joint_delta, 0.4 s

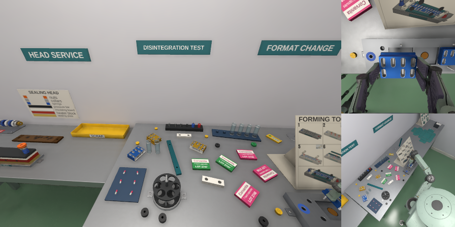R joints 94 103 -83 75 -78 100 -22, 566 -484 113, 0 1 -100, 9 -100 -1, 75. Torso joints 603. Base. Camera 246 15 539, 86 14 -49, 16 -99 0

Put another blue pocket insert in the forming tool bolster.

R494500497484493498484490 B500500500
